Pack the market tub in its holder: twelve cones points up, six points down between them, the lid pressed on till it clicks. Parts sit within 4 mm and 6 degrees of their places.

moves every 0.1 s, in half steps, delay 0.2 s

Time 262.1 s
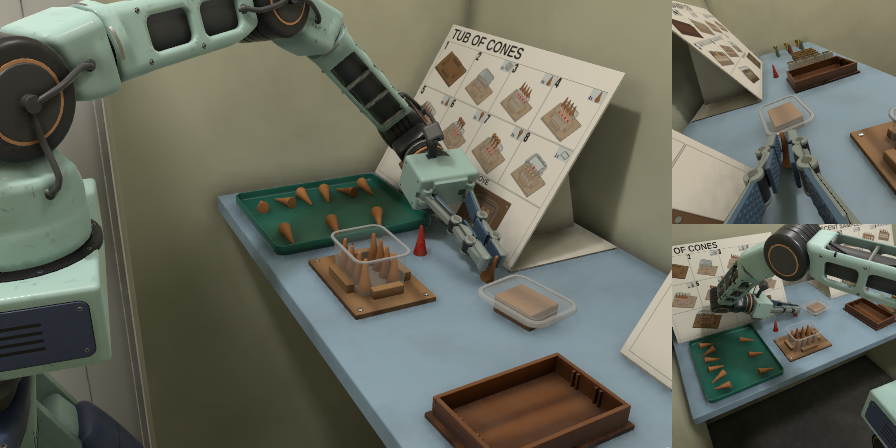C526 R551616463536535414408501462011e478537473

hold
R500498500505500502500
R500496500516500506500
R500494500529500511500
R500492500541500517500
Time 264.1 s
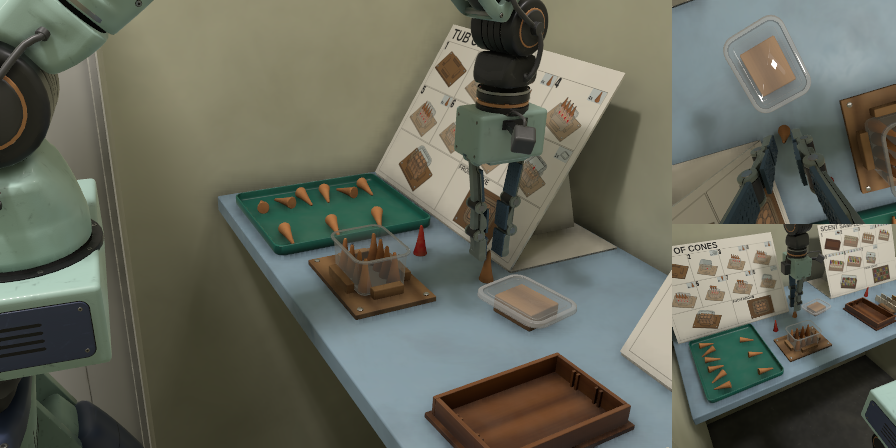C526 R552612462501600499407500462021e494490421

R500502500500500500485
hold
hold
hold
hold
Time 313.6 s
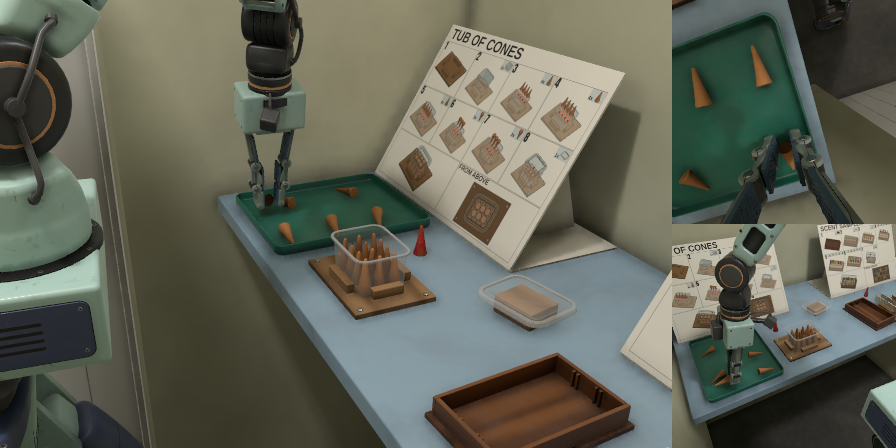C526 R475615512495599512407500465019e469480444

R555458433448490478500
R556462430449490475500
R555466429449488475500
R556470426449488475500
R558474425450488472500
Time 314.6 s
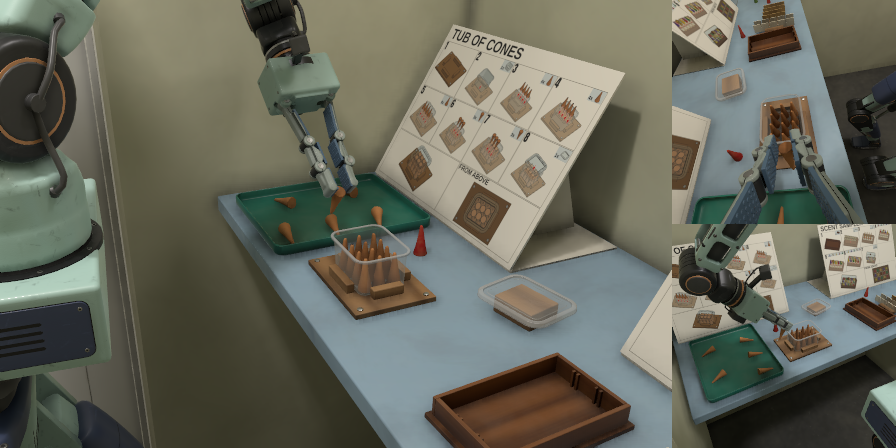C526 R503595476539567437415500448019e458486459

R538502448470492478500
R525510464478494486500
R513510481488496492500
hold
hold
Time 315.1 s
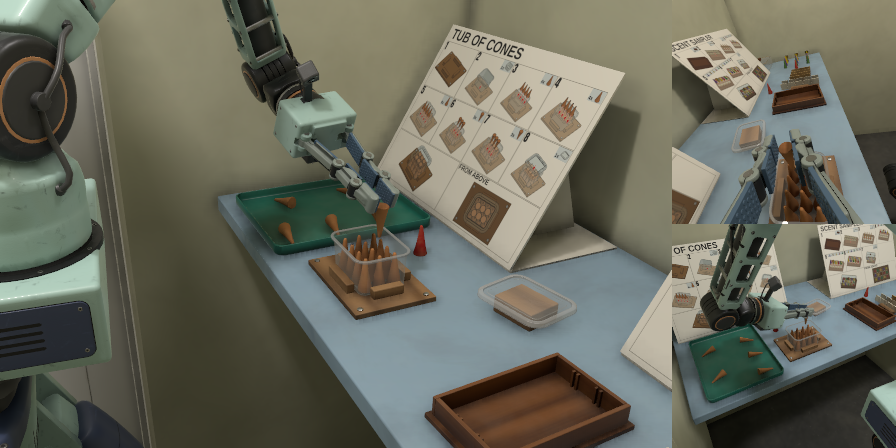C526 R514595460555535424419500442019e458496468

hold
R500512500
R502524499
R502536499
R500542500
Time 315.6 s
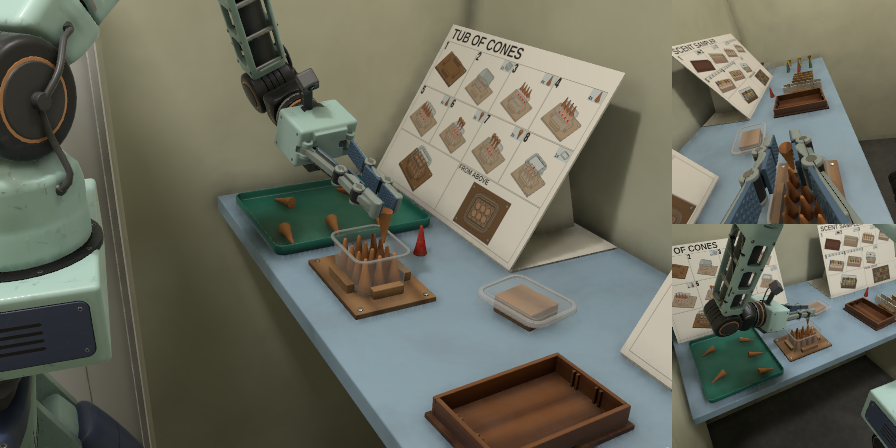C526 R515596459556533424419500441019e458498469

R500542500
R500538500
R500528500502500499500
R500516500
R500506500
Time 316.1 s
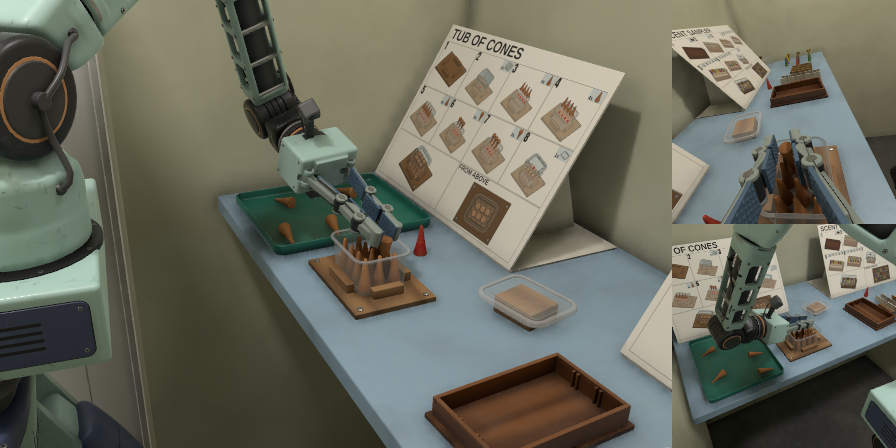C526 R515606459556532424419500441019e460506473

R500502500
hold
hold
R500500500500500500504
hold
hold
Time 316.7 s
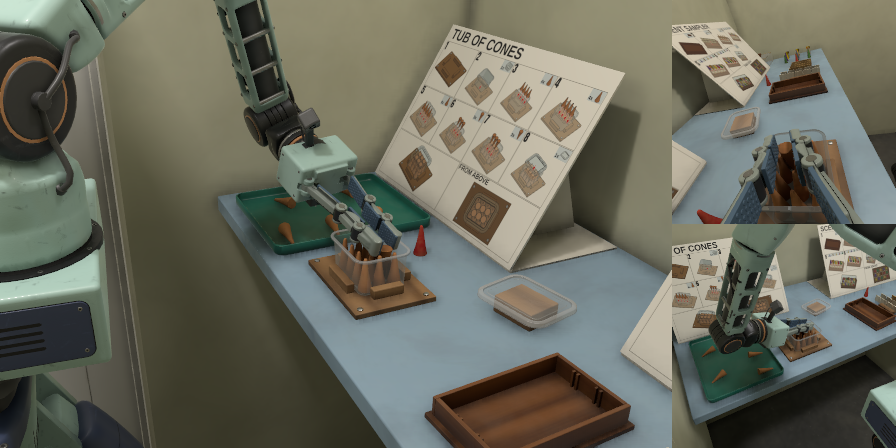C526 R515609459556533424419501441019e460507474

hold
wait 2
R498498501
R497484503501500502500
R494470511504500505500
R482472532517498514500
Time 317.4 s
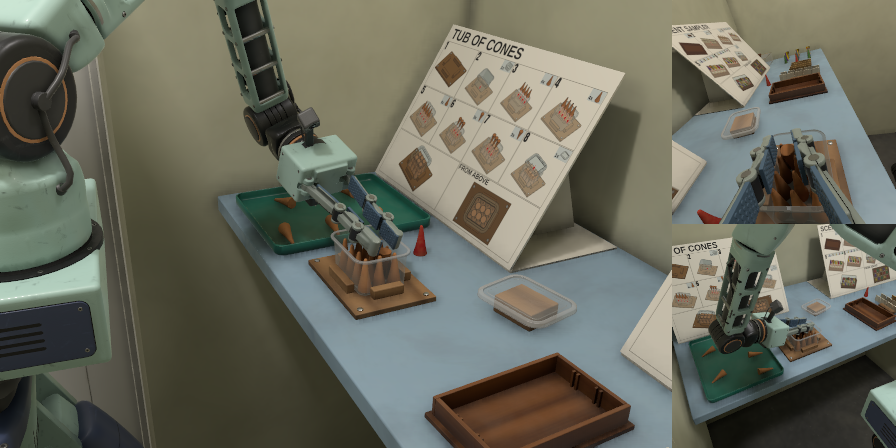C526 R515608460556533424419500441023e460507474

R469482558532496523500
R462488575539494528500
R458494581542494534500
R456502582543494535500
R460504580543494535500
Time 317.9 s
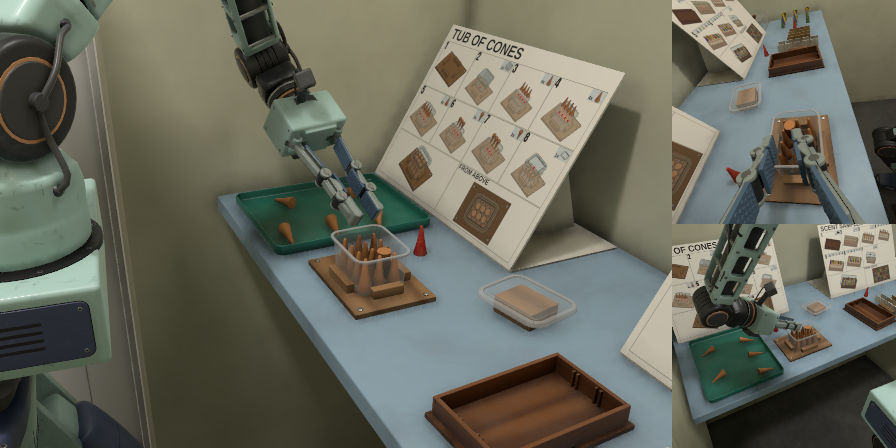C526 R508603473550560437421500438023e458493465

R461508577543494535500
R460510580543494535500
R460512580541494536500
R461514579541494536500
R462516577542494538500
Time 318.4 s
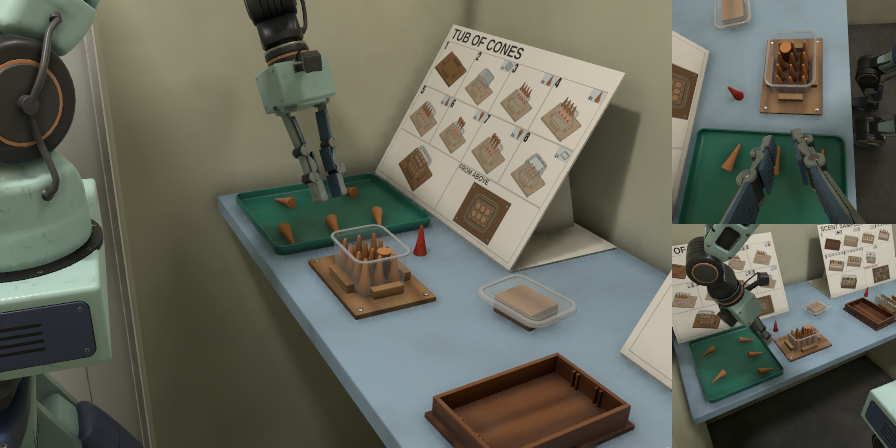C526 R496604494527591469425500433023e462482452

R463518574540494539500
R469518567536494534500
R476520557529496529500
R481520540521496521500
R488520523513498514500
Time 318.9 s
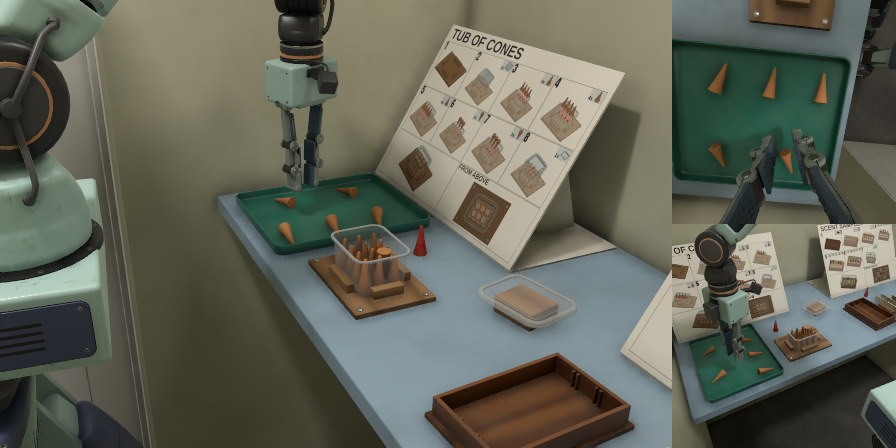C526 R487609514496600503429500429023e474483443

R494512511508500507500
hold
hold
hold
R500512500500500500503
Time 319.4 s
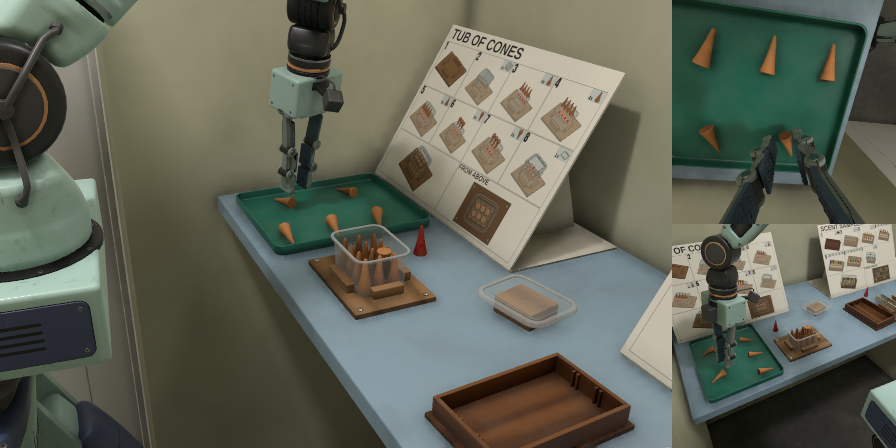C526 R485612518487599511430499428023e481488442

R500524500
R500532500
R500532500
R500526500
R500518500
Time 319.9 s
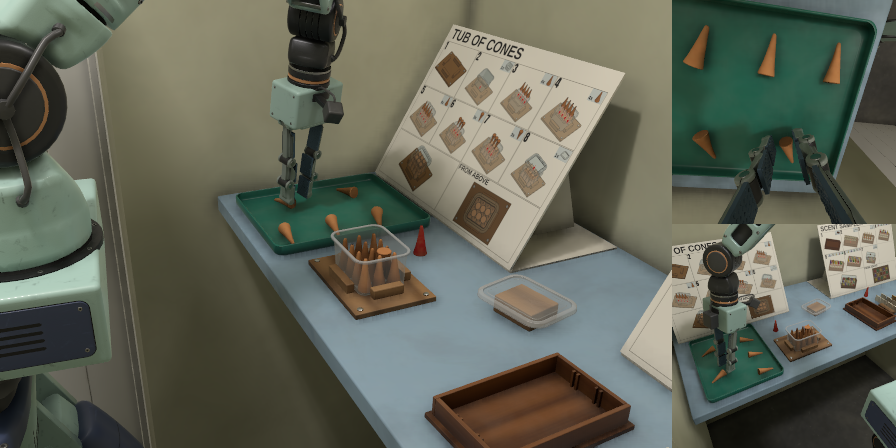C526 R485617518487599511430499428026e482490443

hold
R500502500
hold
hold
R500500500500500500491
hold
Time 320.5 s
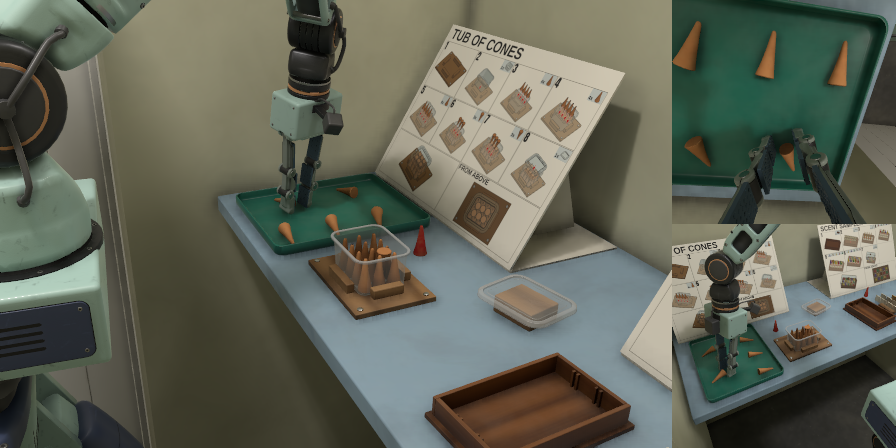C526 R485620518488599511430499428026e483492445

hold
hold
R501492497
R501474497499500498500
R507458486491502491500
R515450467477504480500
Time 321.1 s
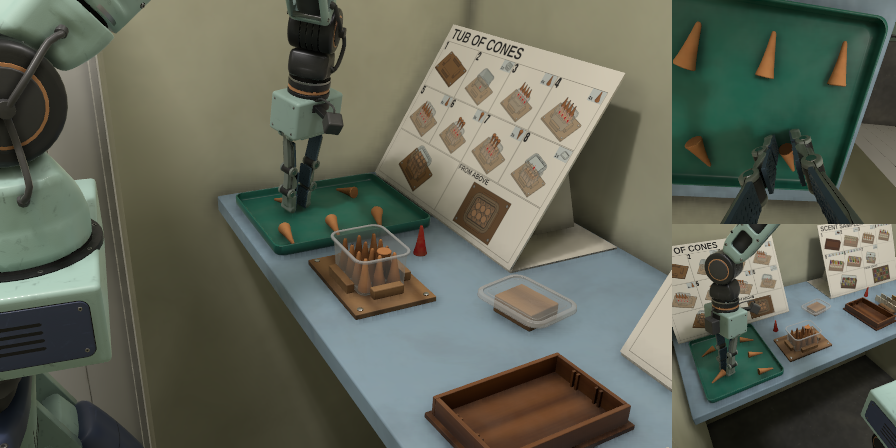C526 R485620518487599511430499428018e483492444

R524450447468504468500
R531452438461504463500
R534456430458506462500
R537460428458508462500
R538464425457506463500
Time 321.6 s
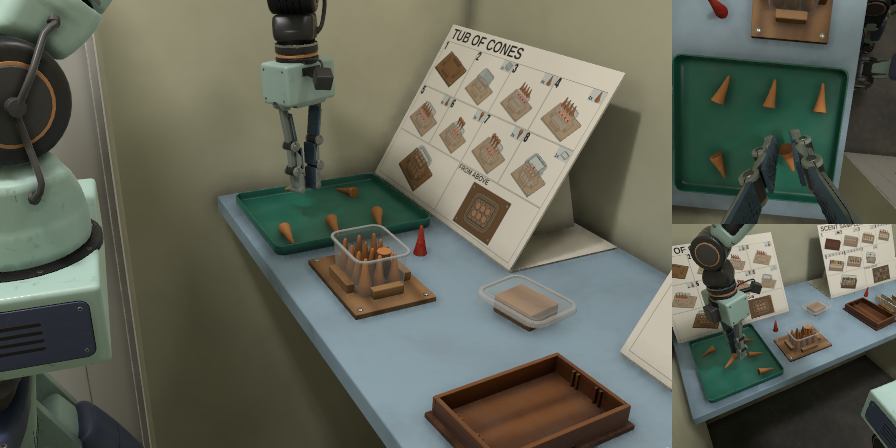C526 R489607508508599491428500431018e469482447

R539468427457506463500
R539472427457506463500
R540474424455506464500e486530542
R541478422455506464500
R543482421456506465500
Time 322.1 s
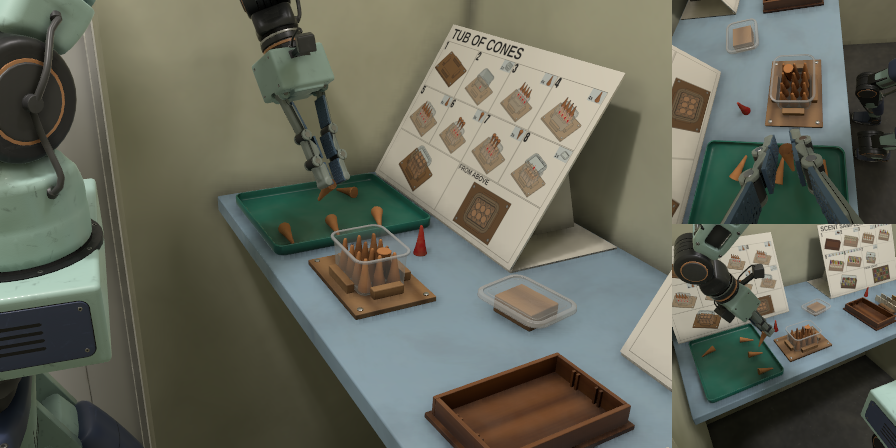C526 R500597489538581455424500435018e458482455

R539488427457506469500
R534494436463506473500
R528502450470504478500
R517508466480502485500
R510510482490500492500
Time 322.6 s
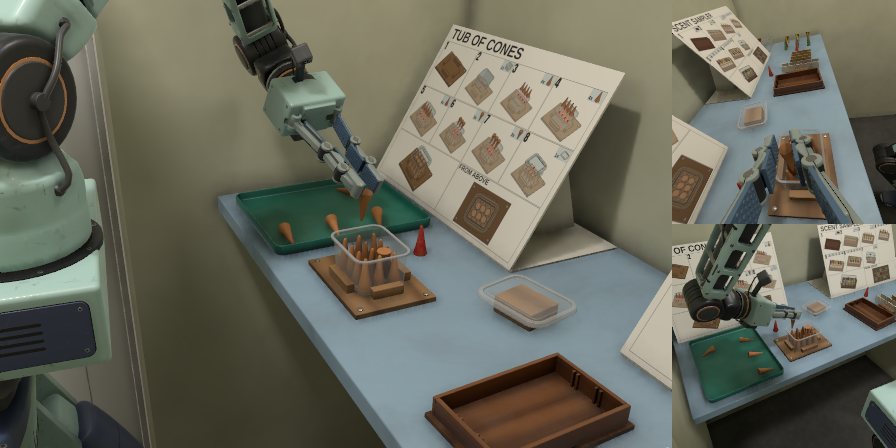C526 R510593469554544428420499440018e457493466

R503506492
hold
R500500500500500500500
hold
R500506500
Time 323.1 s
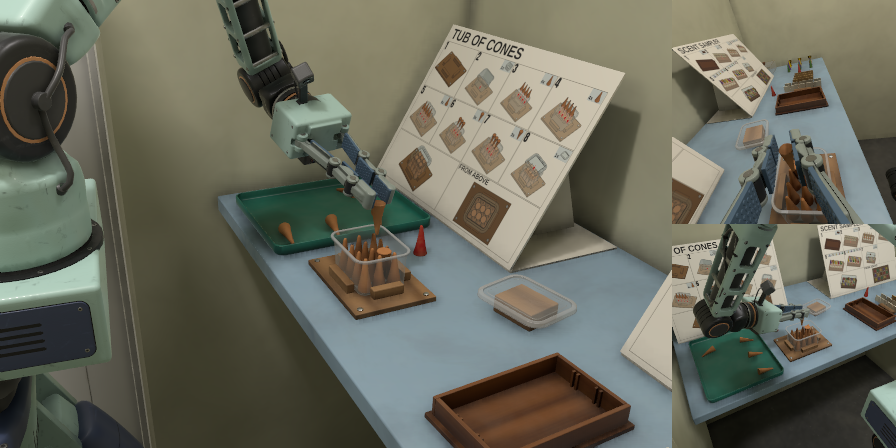C526 R513594464556533424419500441018e457498470

R500518500
R500532500
R500542500
R500546500
R500544500
R500536500
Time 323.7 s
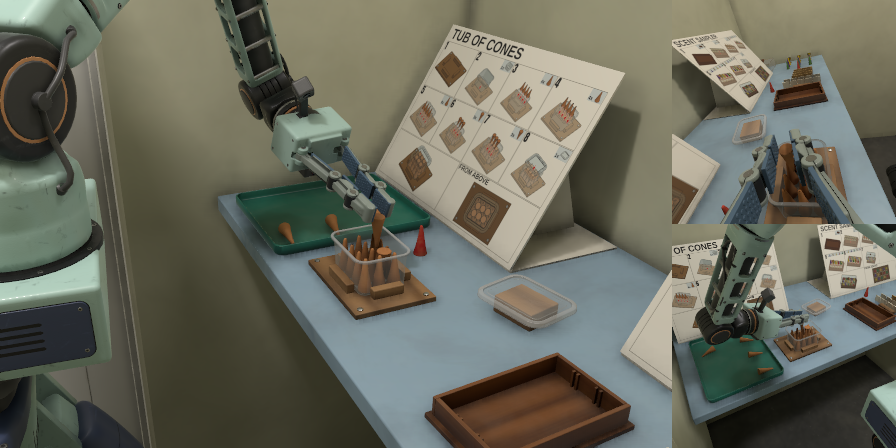C526 R513600464556532424419499441018e458503472

R500522500
R500510500
R500504500
hold
hold
